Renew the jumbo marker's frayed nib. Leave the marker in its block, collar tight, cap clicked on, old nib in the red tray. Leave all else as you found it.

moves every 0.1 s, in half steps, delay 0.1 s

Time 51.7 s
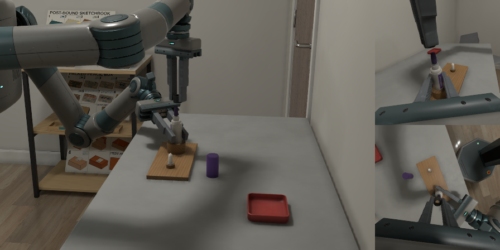C519 R495597590500600500426500567024e463544513 L496624586545534418412500452030e407649679

R534530482500624500500e500508496
R534536482500626500500
R534542484500626498500
R534544484500628498500
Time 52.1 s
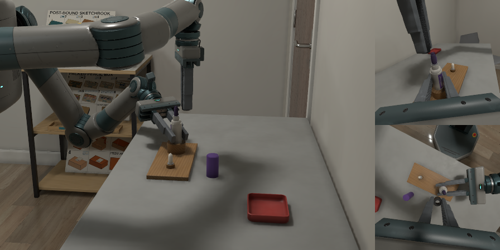C519 R502603587499600500492500600024e463545512 L496624586545534418412500452030e407649679

R532546484500628498500
R534546484500628500500
R534548484502628500500
R534550482500628498500
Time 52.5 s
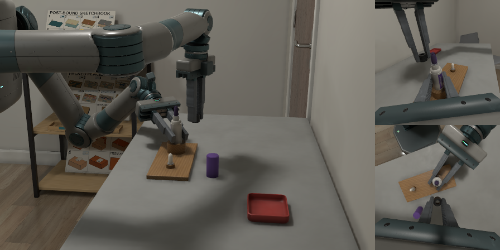C519 R508611585499600500564501577024e464549512 L496624586545534418412500452030e407649679

R534554482500628498500
R534554484500626498500
R534560484500626498500
R534562484500626498500
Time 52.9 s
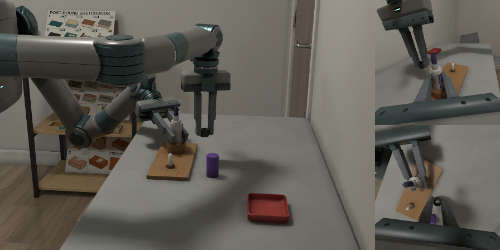C519 R514621582499600500600501510024e464554513 L496624586545534418412500452030e407649679

R530568484500618498500
R526570485500604498500
R517562490500570498500
R509550495500536498500
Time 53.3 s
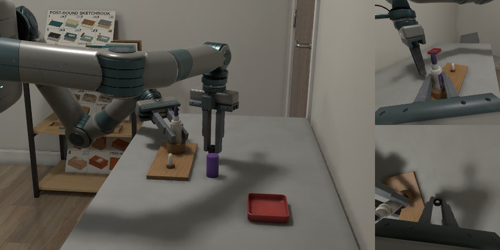C519 R520633579499600500583500444024e464561515 L496624586545534418412500452030e407649679

R502528500
R498512500500504500500
hold
hold
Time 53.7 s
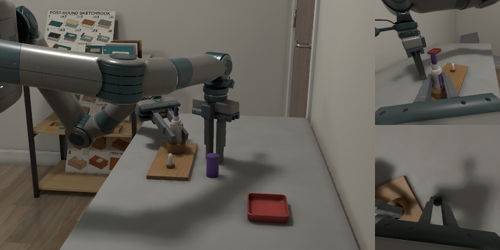C519 R521638579500600500577500436024e464565516 L496624586545534418412500452030e407649679

R498502498500500500518
hold
hold
hold
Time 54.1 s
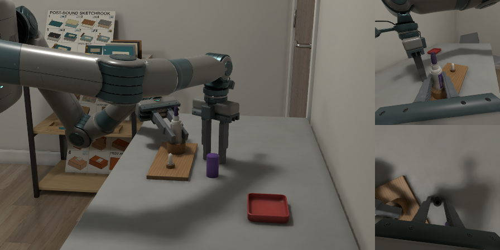C519 R520639579500600500577500436042e464565516 L496624586545534418412500452030e407649679

R498492500
R498472500
R496446502502500500500
R489414505506504495500
R475390511511508491497
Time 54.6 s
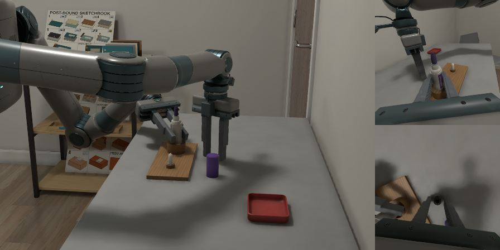C519 R520635579500600500577500436042e464563515 L496624586545534418412500452030e407649679

R460378519520516482500
R445376526528522477500
R431384534531526470497
R424390537534530464494
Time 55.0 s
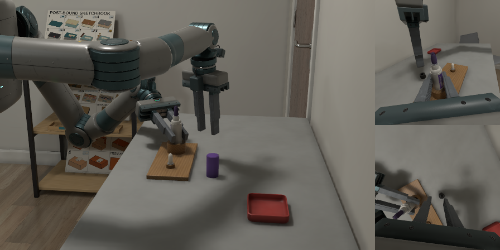C519 R515615582510599510571499430039e462555504 L496624586545534418412500452030e407649679

R416402542535532458500
R416418540535534458500
R429456534528528465500
R448494524521520473500
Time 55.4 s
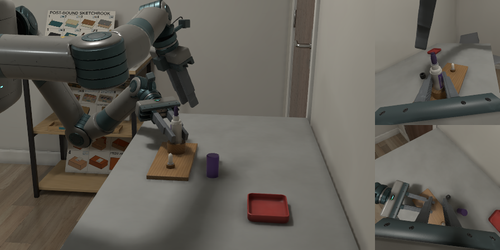C519 R501598589537590524556499417033e457551491 L496624586545534418412500452030e407649679

R470530516512510485500
R485548506505504493500
R494550503
R498544500
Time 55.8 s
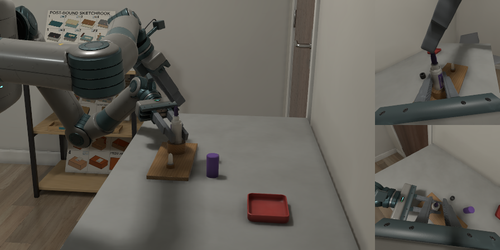C519 R495600592551581528549500413033e456556489 L496624586545534418412500452030e407649679

R498526500
R498512500500500500467
hold
hold
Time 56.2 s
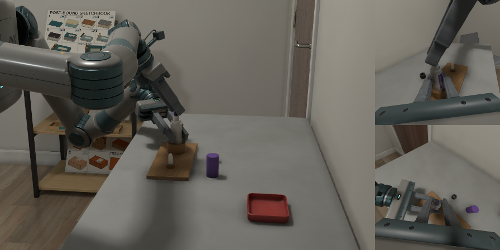C519 R495606592551582528549500413021e455560489 L496624586545534418412500452030e407649679

hold
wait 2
R498478498
R502458496e499468494
R513450476502502498500
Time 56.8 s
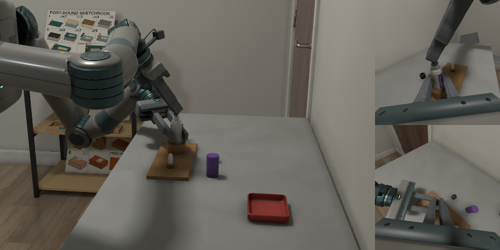C519 R495604592550582528549500413011e455560489 L496624586545534418412500452030e407649679

R529460450502504496500
R549478416503506494500
R566490392505508491500
R575502377507510489500
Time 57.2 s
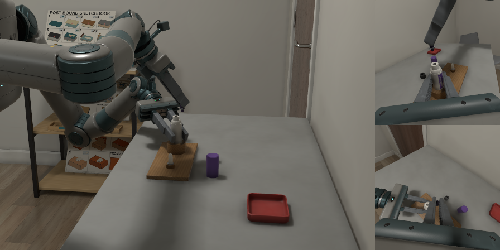C519 R501598582553580528546500411011e452555483 L496624586545534418412500452030e406649679

R578508372507510487500e433524411
R576514373505510487500e434522419
R576518373505510487500e435520427
R576522375505510487500e438522437
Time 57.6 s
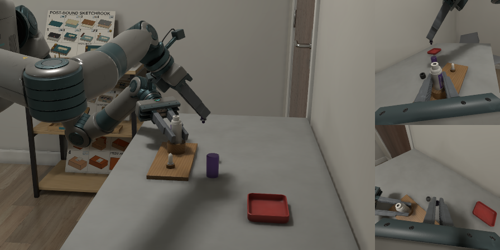C519 R514600560560575528541501409011e441559467 L496624586545534418412500452030e407649679

R576524375505510487500
R574526375505510487500
R574530375505510487500
R575534377503510488500
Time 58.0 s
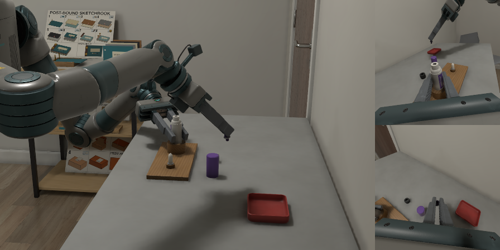C519 R528605538566570526536501407011e430563456 L496624586545534418412500452030e407649679

R573538379503508488500e467520476
R571544381503508488500
R567552386503510488500
R559566401503508490500
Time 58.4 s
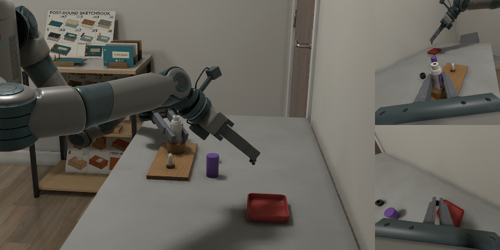C519 R541612516572565524531501405011e424567451 L496624586545534418412500452030e407649679

R545576422501508492500
R527578453501504494500
R512570483
R502554498e507524511
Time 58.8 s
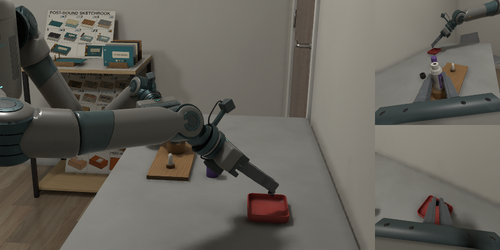C519 R549625503576561522528501404011e422573451 L496624586545535418412500452030e407649679

R498538504
R498522502
hold
hold
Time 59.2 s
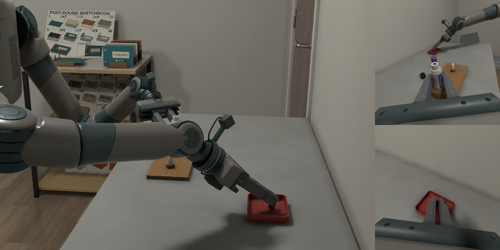C519 R549632503576561522528500404011e422577452 L496624586545534418412500452030e407649679

hold
hold
R498498502498500500527
hold
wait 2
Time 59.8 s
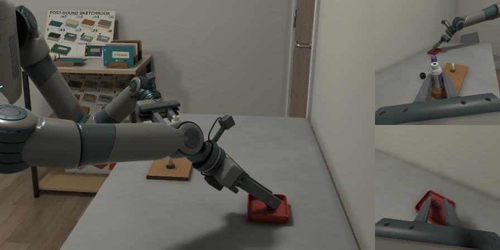C519 R549632503576561522528500404037e422577452 L496624586545534418412500452030e407649679

R498492502
R498468502
R494442505
R480432518500500502500
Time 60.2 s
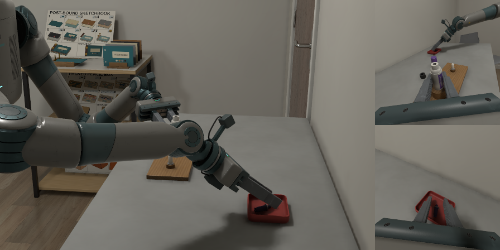C519 R549631503576561522528500404038e422576452 L496624586545534418412500452030e407649679

R458440541499500506500
R434450570497500510500
R414460590497500512500e502476496
R401468602496500515500
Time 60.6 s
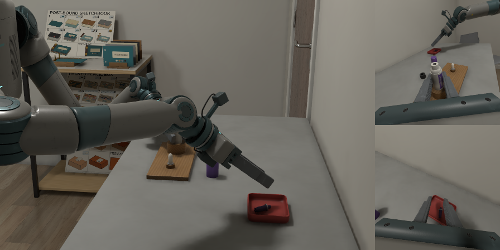C519 R543620509574563522528500404038e421572450 L496624586545534418412500452030e407649679

R395474607496500515500
R392482609496498517500
R392484609496498517500
R392488609496498517500e542488531
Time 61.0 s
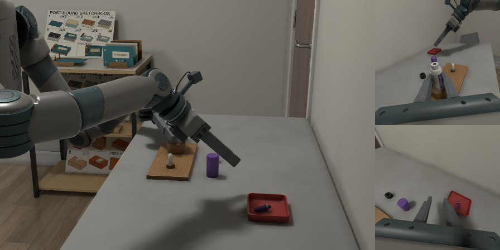C519 R526616527569570520528500404038e422569451 L496624586545534418412500452030e407649679

R392492611496498517500
R392498611494498517500
R394504609494498517500
R403514600496500515500
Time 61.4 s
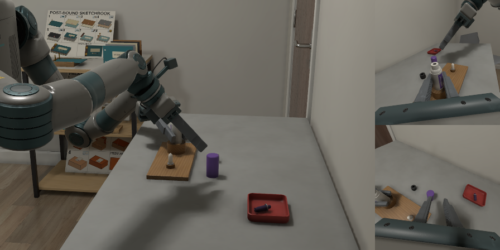C519 R507614546562576519528500404038e430568457 L496624586545534418412500452030e407649679

R417524584497500512500
R444534555e533518543
R471536527499498506500
R489528509
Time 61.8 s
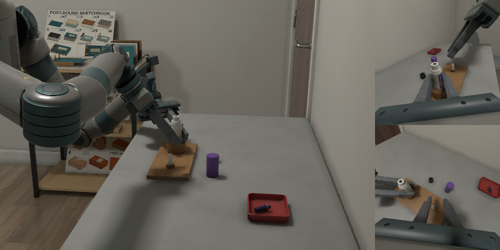C519 R493618561557581517529500404038e439571466 L496624586545534418412500452030e407649679

hold
R498502500500500500500
R498498500
hold
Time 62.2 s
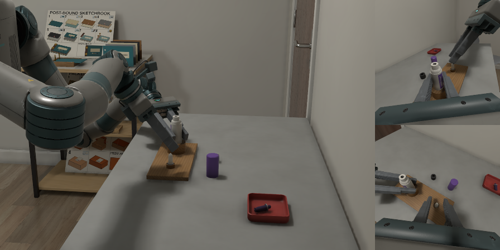C519 R491621562555582517529500404038e439572467 L496624586545534418412500452030e407649679

R498502500
R500518500
R500536500
R500546500
R498546500
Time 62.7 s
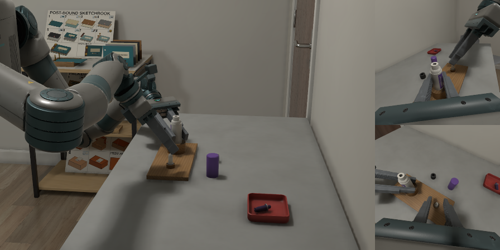C519 R492624562555582517529500404038e439574467 L496624586545534418412500452030e407649679

R498530502
R498514500500500500462
hold
hold
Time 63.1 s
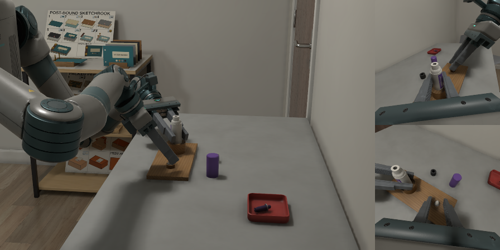C519 R492630562555582517529500404033e438578467 L496624586545534418412500452030e407649679

hold
R498494502
R498478502
R498458504
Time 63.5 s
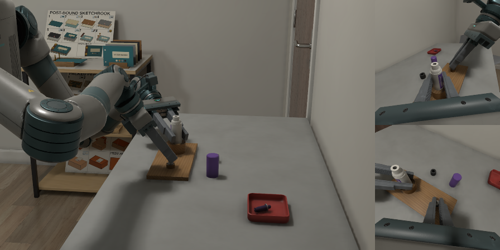C519 R492630562555582517529500404010e438578467 L496624586545534418412500452030e407649679

R500436516500498500500e522458514
R502420534500494500500
R505408558500488500500
R509404577498484500500
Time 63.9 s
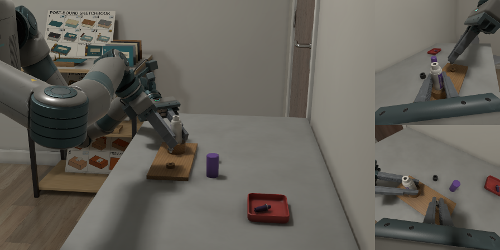C519 R492619565555582518531500405010e441572469 L496624586545534418412500452030e407649679

R509404596500480500500
R510412602500480500500e555442576
R509430600500480500500
R508452590500482498500
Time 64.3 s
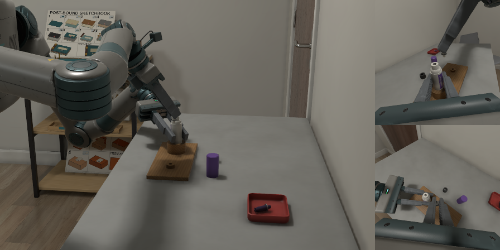C519 R494603581552582524541500409010e450563480 L496624586545534418412500452030e407649679

R503484564502486498500
R502508534
R499516512
R498514502
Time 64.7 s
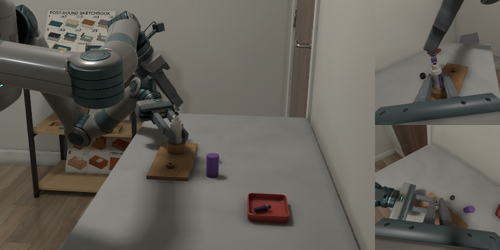C519 R495601591551581528548500412010e456559489 L496624586545534418412500452030e406649679

hold
hold
hold
R498504500
R498510502
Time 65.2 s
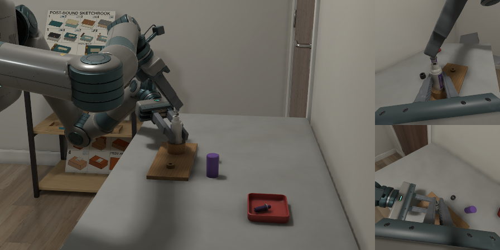C519 R495602592551581528548500412010e455561489 L496624586545534418412500452030e406649679

R498514502
R498516500
R498518500
R498518500
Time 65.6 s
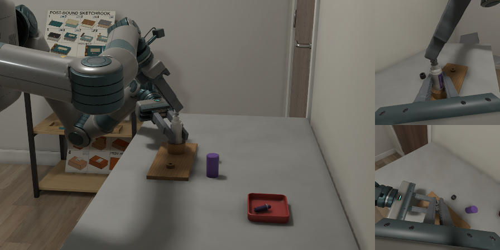C519 R495604592551581528548500412010e455563490 L496624586545534418412500452030e406649679

R500512500
hold
R498508500498500502500
hold
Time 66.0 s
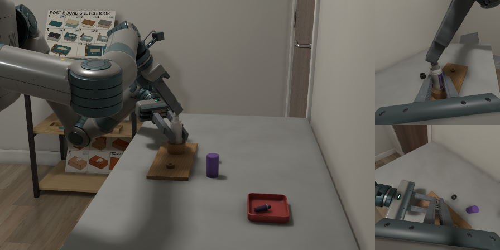C519 R495606592551581528548500412010e455564489 L496624586545534418412500452030e406648679

hold
R498504498
R500500498500500500519
hold
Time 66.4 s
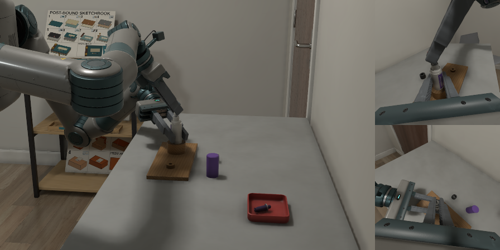C519 R495606592551581528548500412010e455564490 L496624586545534418412500452030e406649679

hold
R498496500
R496494500
R496482500
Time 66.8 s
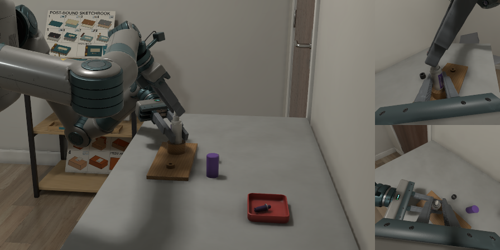C519 R495606592551581528548500412029e455564489 L496624586545534418412500452030e406649679

R498470500
R498454500e504464504
R500448500498498502503
R511450495495494509500
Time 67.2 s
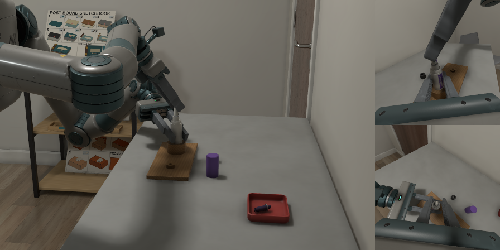C519 R495602592551581528548500412029e456561490 L496624586545534418412500452030e406649679

R527466489490488517506
R554496476479478531500
R573526466471470542505
R584554458465466546500
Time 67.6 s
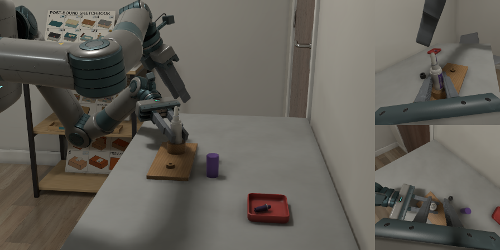C519 R499596590541587526554499416038e456554491 L496624586545534418412500452030e407649679

R584572458463464545504
R574590461466468538500
R562602465469472532500
R543606473476480521500
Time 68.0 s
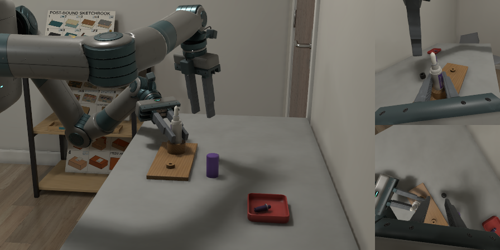C519 R514608583511599511571500429047e462552504 L496624586545534418412500452030e407649679

R528600481483488512500
R513580488490494503500
R503556494
R500530498
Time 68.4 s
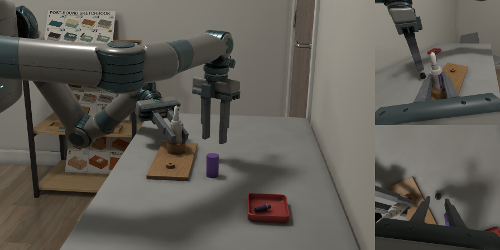C519 R520625579499600501577501436047e464559515 L496624586545534418412500452030e407649679

hold
hold
hold
R498518500
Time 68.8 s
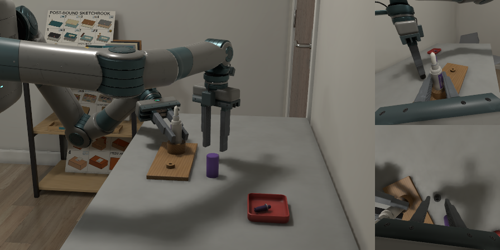C519 R521629579500600500577500436047e464561515 L496624586545534418412500452030e407649679

R498538498
R498550498
R500546498
R500528500
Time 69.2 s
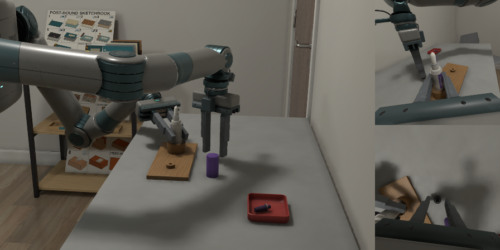C519 R521635579500600500577500436047e464564515 L496624586545534418412500452030e407649679

R498512500500500500460
R498502500500500500460
R498500500500500500464
R498498500
